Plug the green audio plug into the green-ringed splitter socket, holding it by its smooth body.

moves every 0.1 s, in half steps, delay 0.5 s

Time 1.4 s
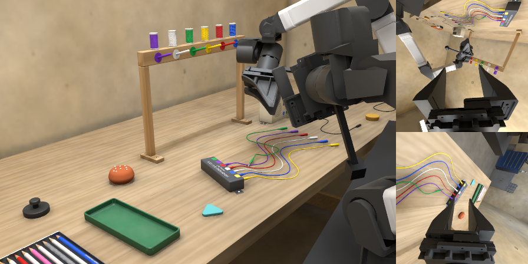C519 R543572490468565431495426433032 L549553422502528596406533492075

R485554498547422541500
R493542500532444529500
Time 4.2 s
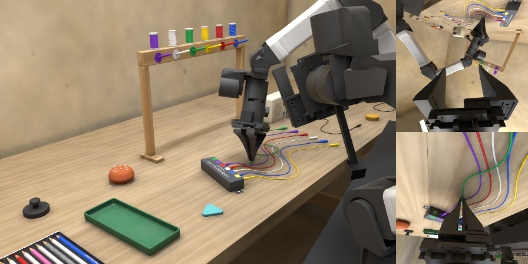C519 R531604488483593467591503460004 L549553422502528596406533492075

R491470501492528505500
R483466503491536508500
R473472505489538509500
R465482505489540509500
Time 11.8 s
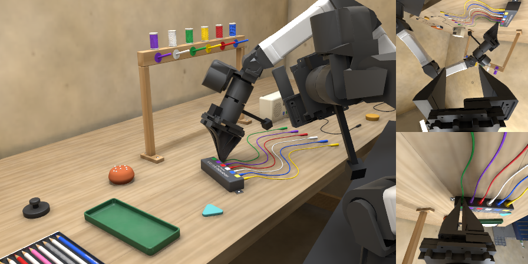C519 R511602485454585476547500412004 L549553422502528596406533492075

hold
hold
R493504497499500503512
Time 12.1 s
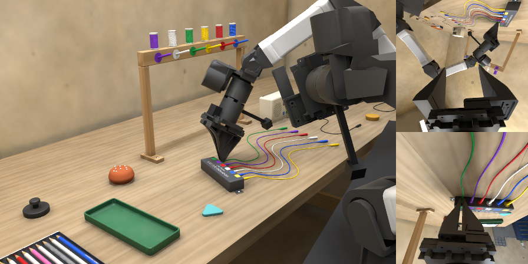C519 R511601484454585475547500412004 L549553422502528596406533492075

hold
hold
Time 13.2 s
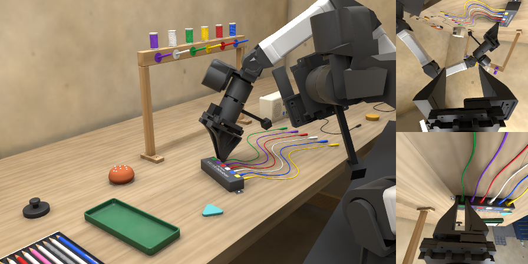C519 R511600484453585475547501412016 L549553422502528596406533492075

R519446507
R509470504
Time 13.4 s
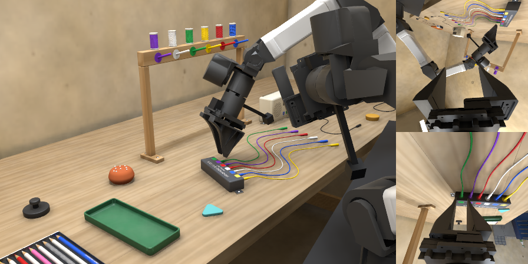C519 R513593485453585475547500412035 L549553422502528596406533492075

hold
hold
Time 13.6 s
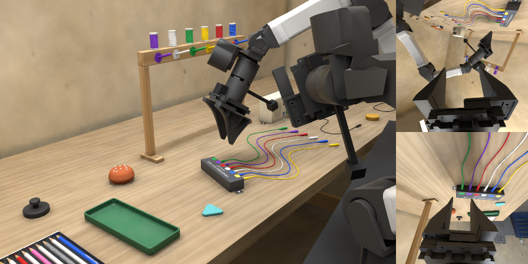C519 R516584487452584475547501412049 L549553422502528596406533492075

hold
hold
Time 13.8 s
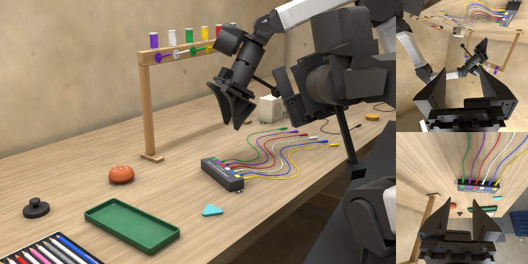C519 R519577489452584475547501412050 L549553422502528596406533492075

hold
hold
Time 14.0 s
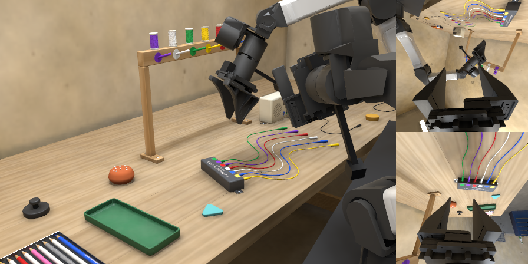C519 R519576489452584475547500412050 L549553422502528596406533492075

hold
hold
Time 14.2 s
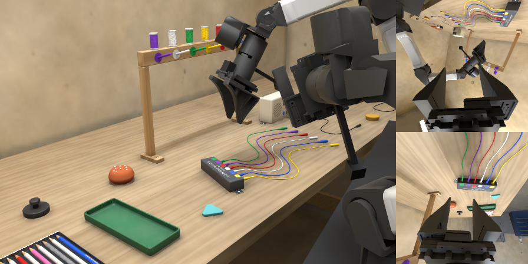C519 R519576489453585475547500412050 L549553422502528596406533492075

hold
hold
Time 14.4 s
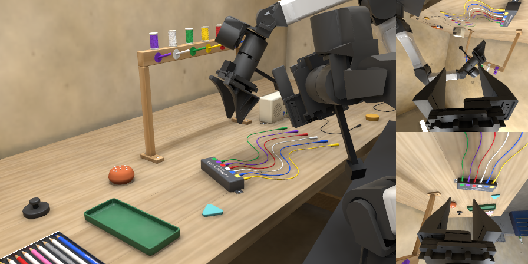C519 R519576489453585475547500412050 L549553422502528596406533492075

hold
hold
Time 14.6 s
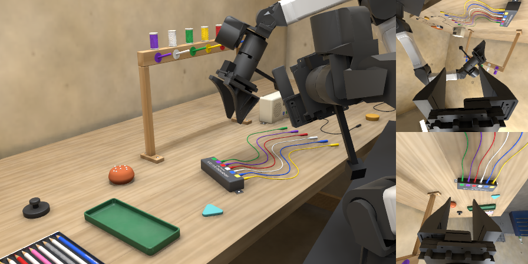C519 R519576489453585475547500412050 L549553422502528596406533492075

hold
hold
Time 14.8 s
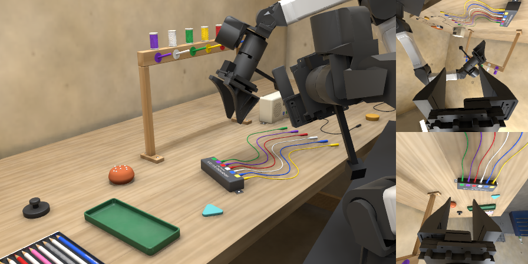C519 R519576489453585475547500412050 L549553422502528596406533492075

done
